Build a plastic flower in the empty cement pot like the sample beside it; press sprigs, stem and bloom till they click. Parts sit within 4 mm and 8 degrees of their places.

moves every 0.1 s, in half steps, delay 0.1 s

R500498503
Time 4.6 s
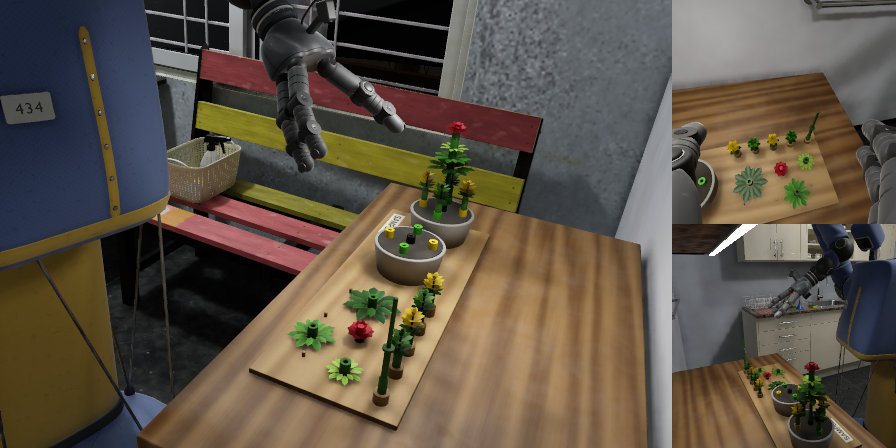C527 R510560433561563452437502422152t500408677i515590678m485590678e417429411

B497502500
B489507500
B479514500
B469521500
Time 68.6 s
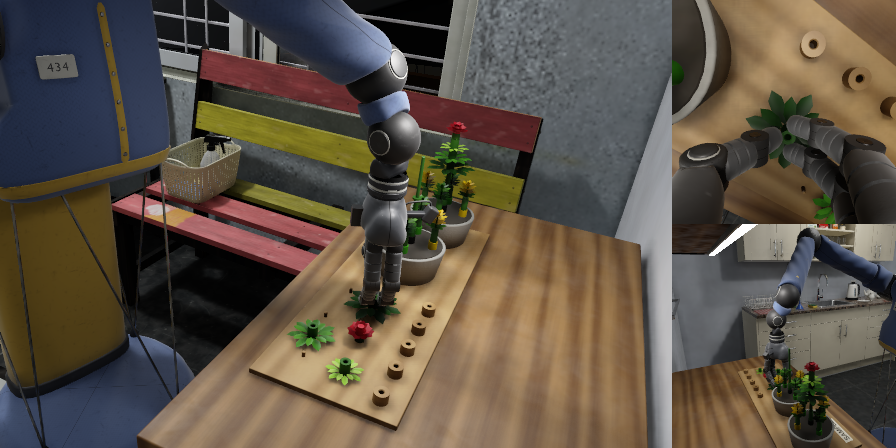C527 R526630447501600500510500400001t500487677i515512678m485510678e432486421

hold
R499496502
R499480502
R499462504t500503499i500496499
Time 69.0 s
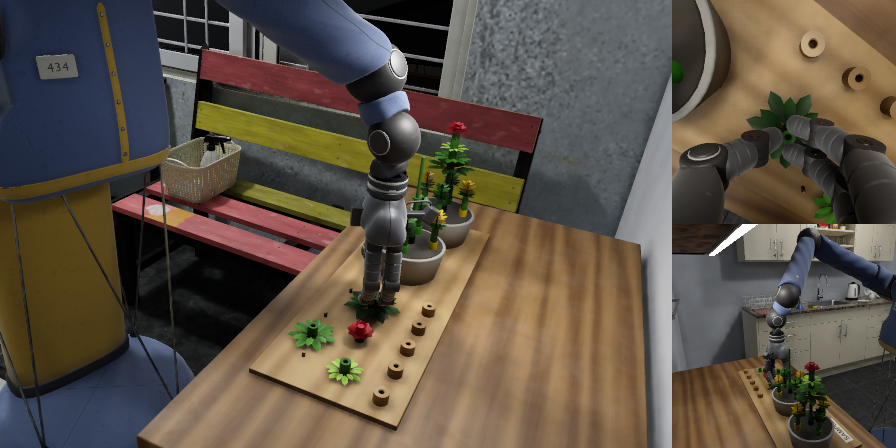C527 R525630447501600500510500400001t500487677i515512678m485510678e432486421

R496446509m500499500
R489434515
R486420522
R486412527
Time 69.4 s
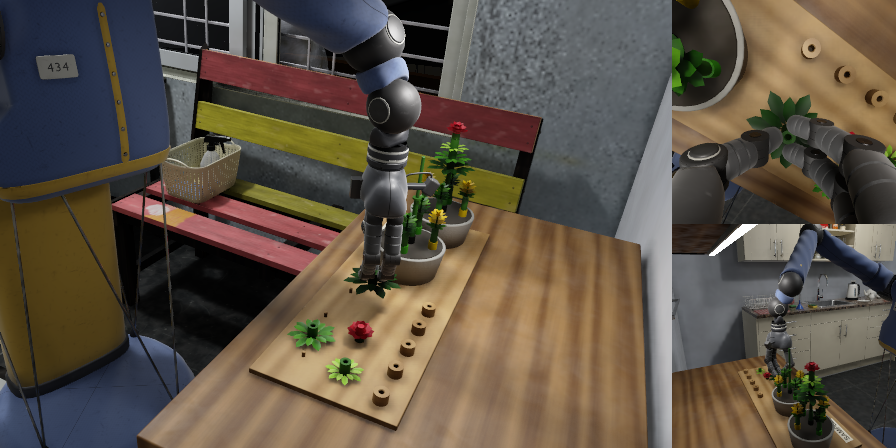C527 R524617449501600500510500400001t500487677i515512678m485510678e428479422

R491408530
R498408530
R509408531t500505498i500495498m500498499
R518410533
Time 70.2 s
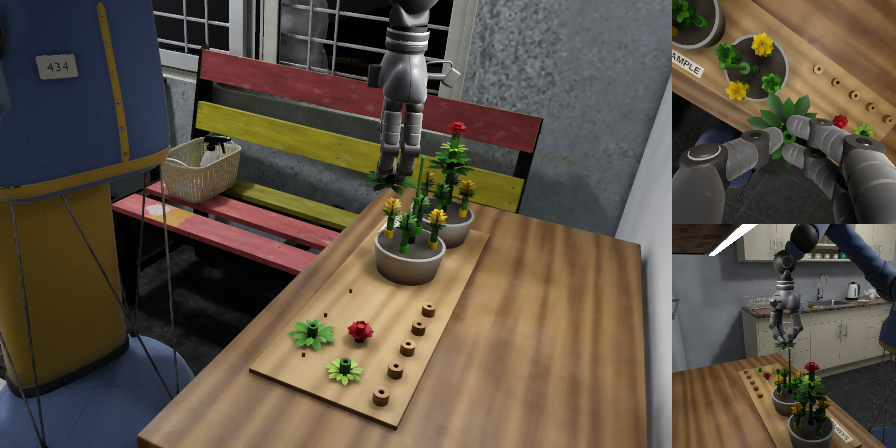C527 R528578462501600500510500400001t500487676i515512678m485509677e421459435

R518462516m500500501
R512476511
R504488505
hold
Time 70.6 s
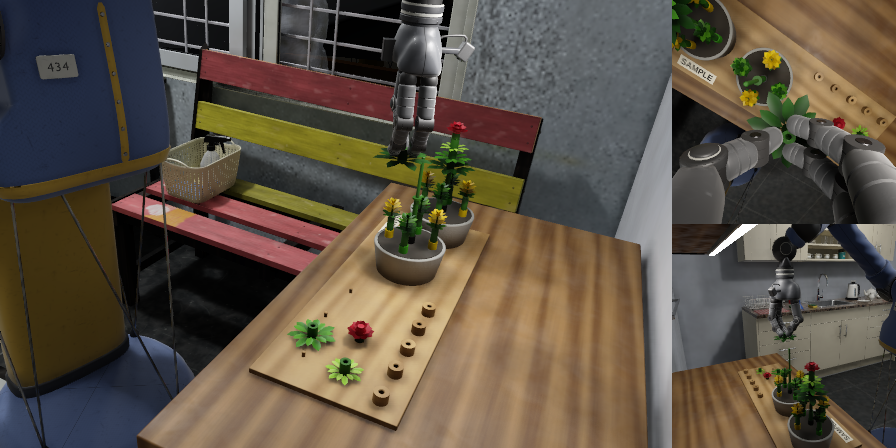C527 R532571465501600500510500400001t500487677i515512679m485510678e422456441

hold
hold
R512498521
R525498538
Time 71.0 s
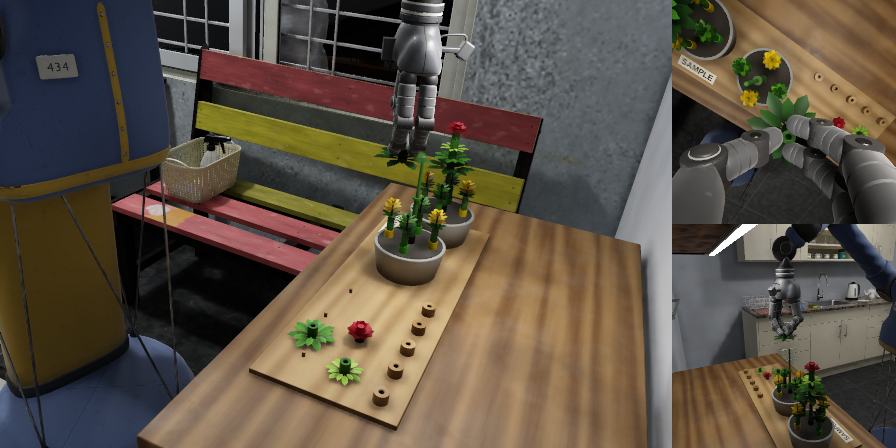C527 R532571465501600500510500400001t500487677i515512679m485509678e422456442

R534500549
R536500553
R532502548
R523506536
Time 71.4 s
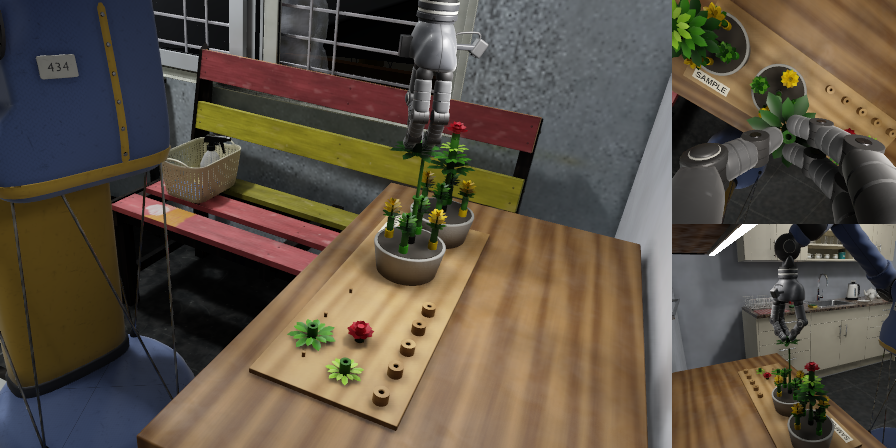C527 R539572475500600500510500400001t500487677i515512679m485509678e429458450

R510512520
R503518507
R499528502
R499536502
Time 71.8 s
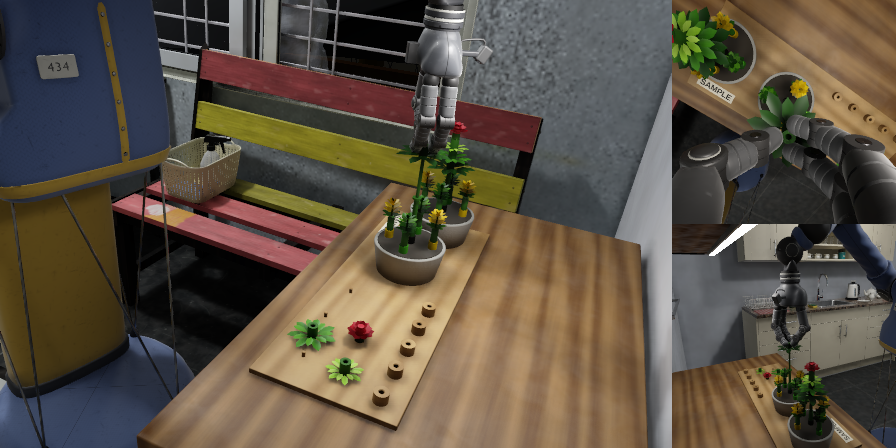C527 R542575479500600500510500400001t500487677i515512679m485509678e432461453

R499542502
R499544502
R496548502
R496546502
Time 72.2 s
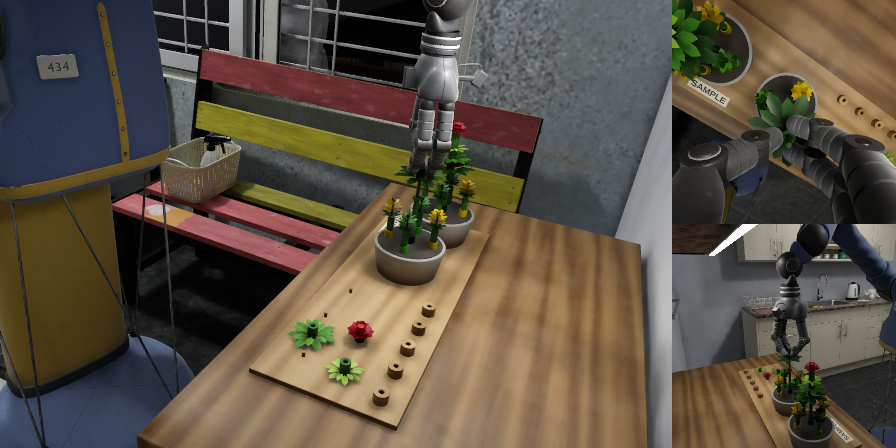C527 R542585479500600500510500400001t500487677i515512679m485509678e435465450

R499536502
R498524503
R498510503
hold
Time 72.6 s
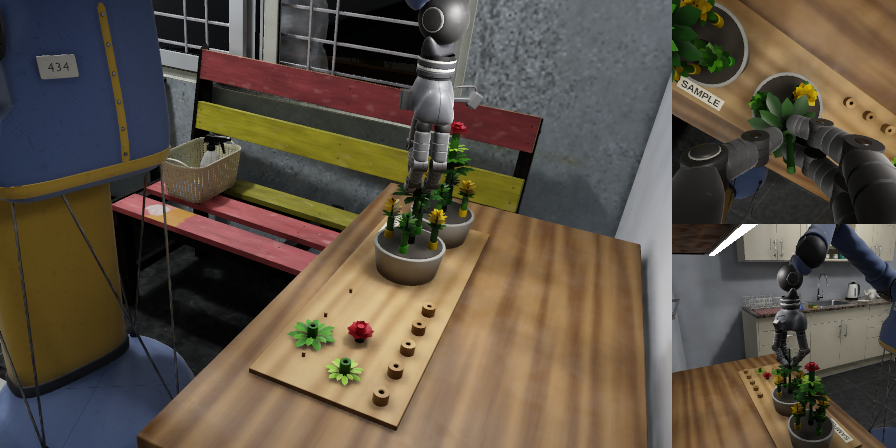C527 R542593479500600500510500400001t500487677i515512679m485510678e437470448

hold
Rt500501499i500498499
Rt500500499i500499500
Rt500498500i500502500m500502500
Rt500497500i500503500m500503500
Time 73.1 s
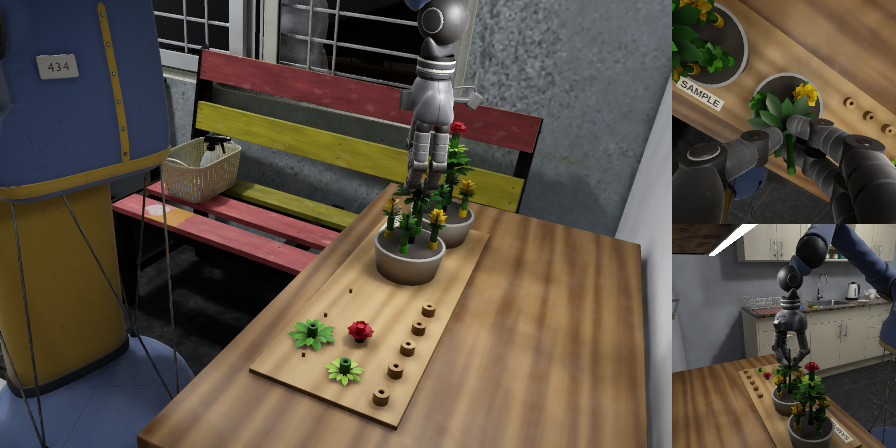C527 R542593479501600500510500400001t500487676i515512679m485510678e437470448

Rt500496500i500505500m500505500
Rt500492500i500508500m500510500
Ri500510500m500510500
Rm500507500
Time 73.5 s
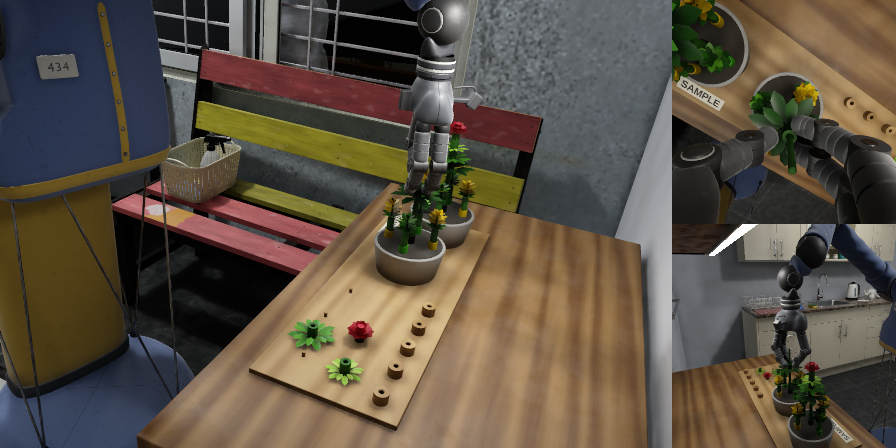C527 R542593479501600500510500400013t500481676i515518679m485516678e438470448

Ri500502500
hold
hold
R499498502
hold
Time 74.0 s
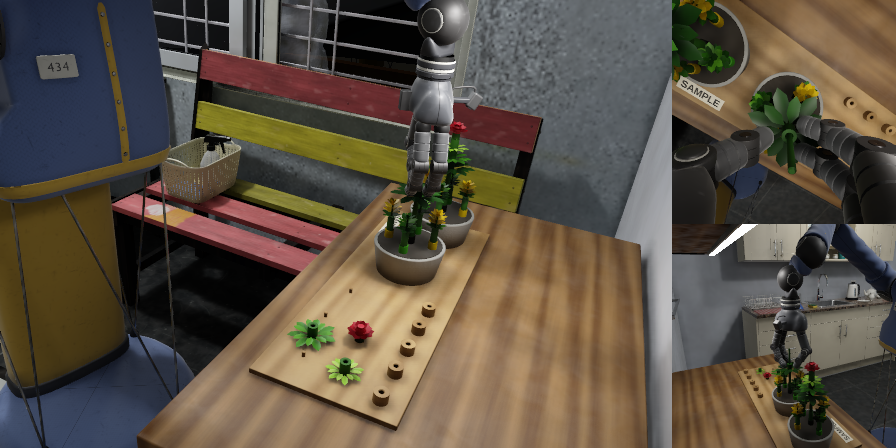C527 R542593479501600500510500400021t500478676i515522678m485521678e438470448

hold
hold
hold
R498498499
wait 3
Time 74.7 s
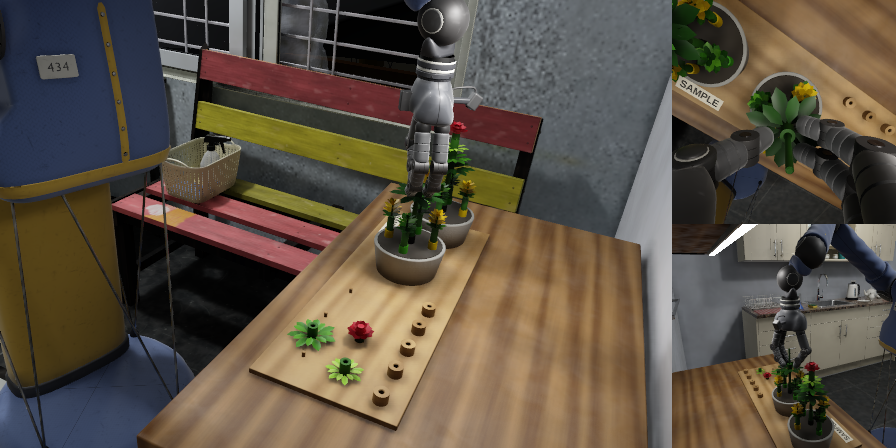C527 R542593479501600500510500400021t500478676i515521678m485521678e437470448

R494478498t500497500i500502500m500503500
R488460489i500503499
R469468461i500502500m500502500
R448488435i500501500
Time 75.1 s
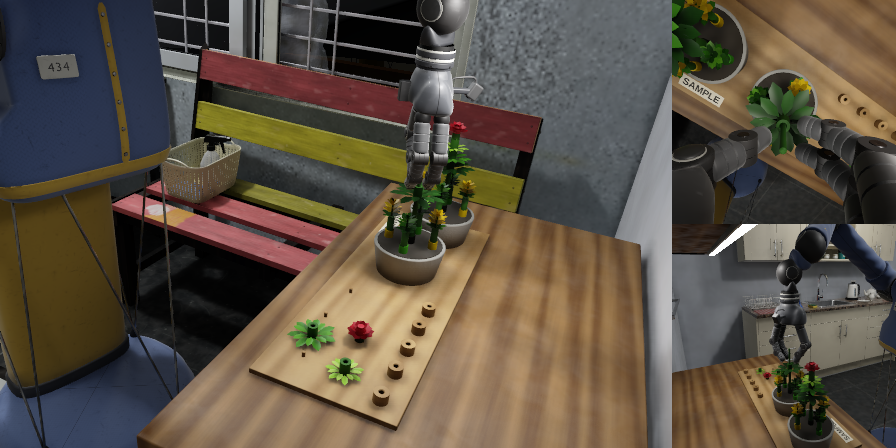C527 R540588476501600500510500400025t500476676i515523678m485523678e435467447

R438496418
R436496414
R435498416
R435504419
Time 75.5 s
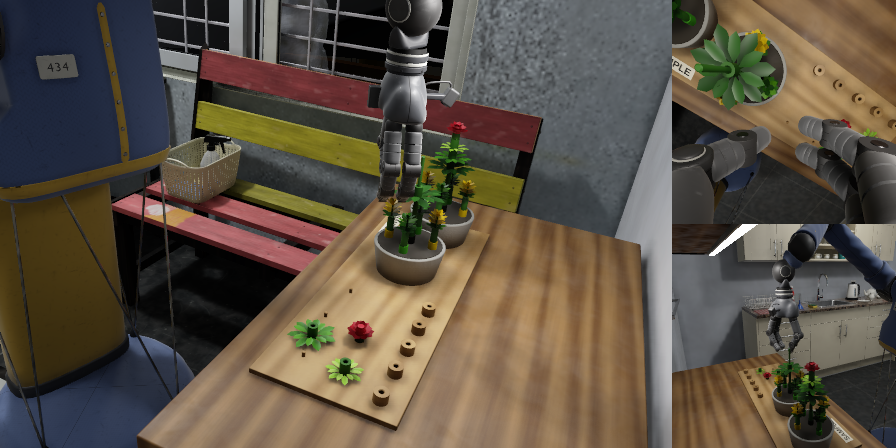C527 R526587458501600500510500400026t500475676i515524678m485523678e423462433

R439522424
R445542429e469512448
R453564439
R460576449
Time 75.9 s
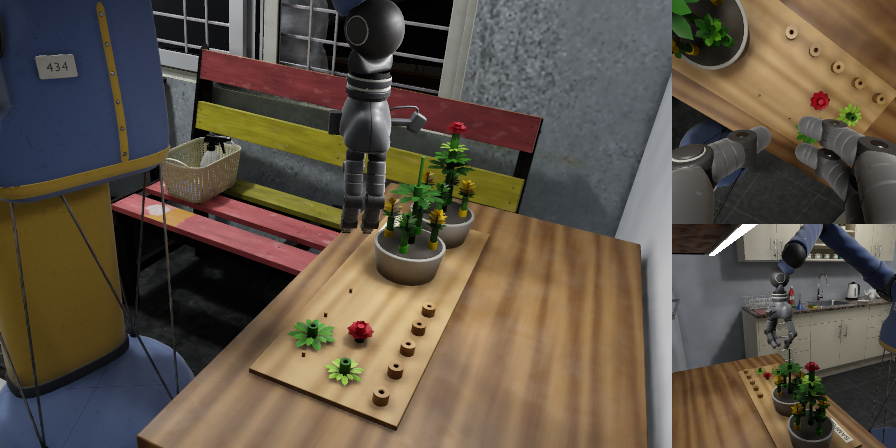C527 R513595441501600500510500400026t500475676i515524678m485523678e412462420

R462586453
R466584458e498560444
R471576465e497570439
R474562471e498558452
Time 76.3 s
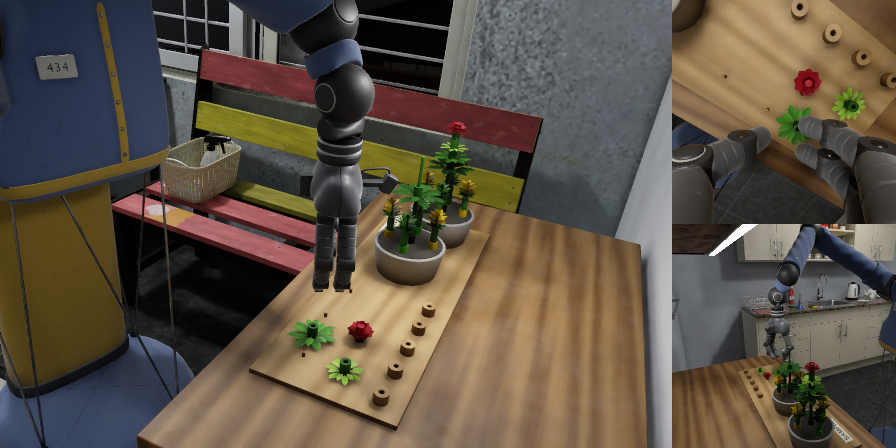C527 R505614430501600500510500400026t500475676i515524678m485523678e410472408

R481542482
R490524490
R495510496
hold
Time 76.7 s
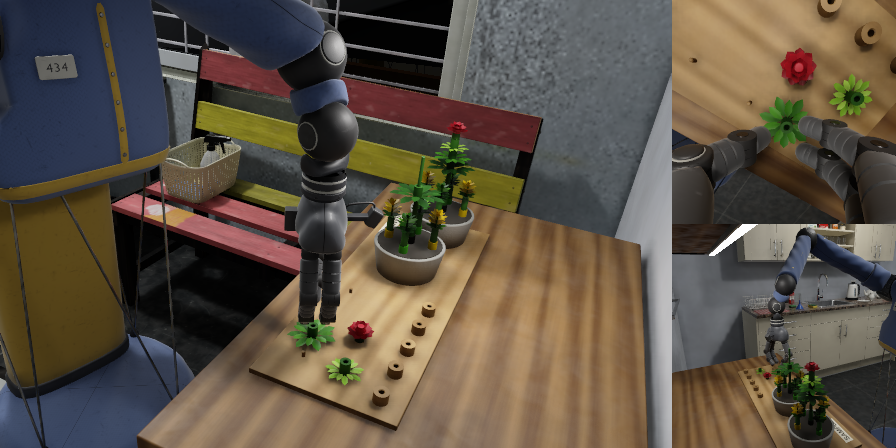C527 R502623425501600500510500400026t500475676i515524678m485523678e409480401

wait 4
R502496504
hold
hold
hold
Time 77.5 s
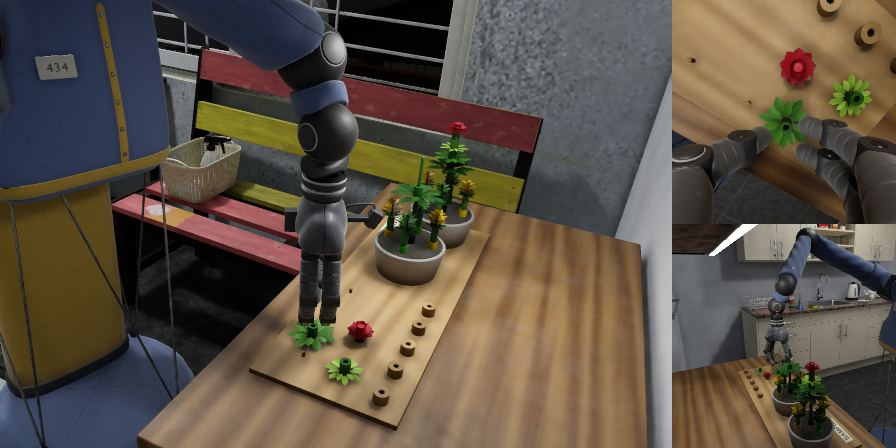C527 R502623425501600500510500400026t500475676i515524678m485523678e409480401

R500510503
R500522503
R499526502
R499522502
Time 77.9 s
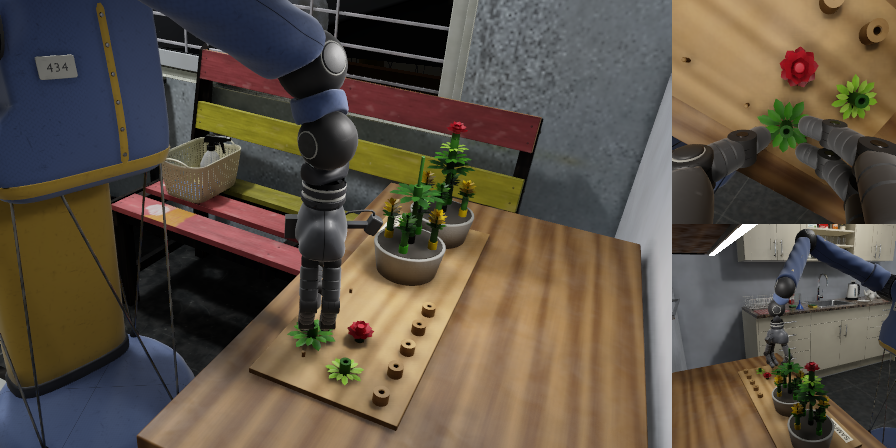C527 R502626425501600500510500400026t500475676i515524678m485523678e410482400

R498518503e509524491
R499512504e505526486
Re503520490
hold
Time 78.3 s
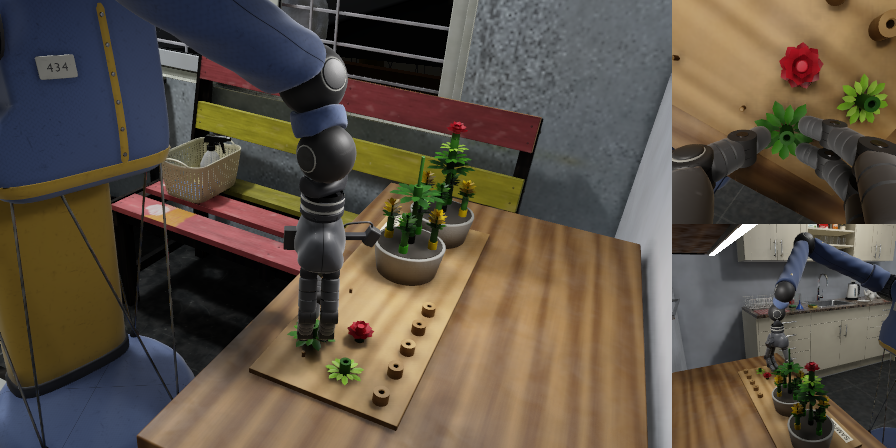C527 R502630426501600500510500400026t500475676i515524678m485523678e411486398

R499498502
Rt500504500i500495500m500495500
Rt500505500m500494500
Ri500495500
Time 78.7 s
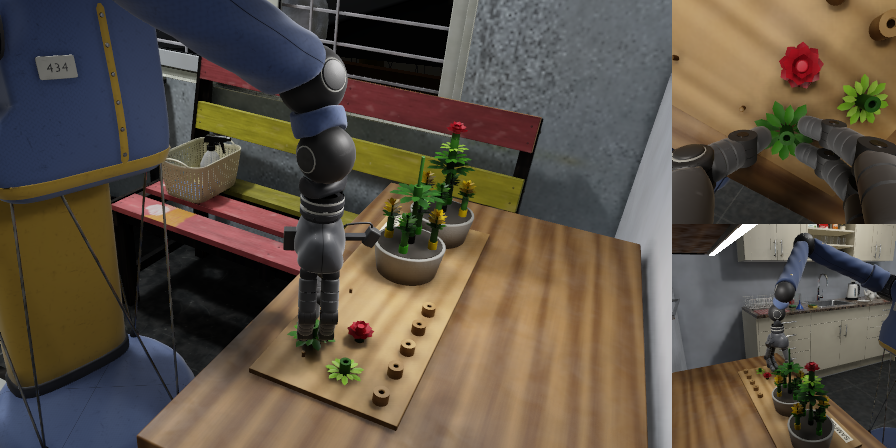C527 R502630426501600500510500400022t500477676i515522678m485522678e411486398

Rt500505500i500495500m500494500
Rt500505500i500495500m500494500
Ri500495500m500494500
Rt500505500i500494500m500494500
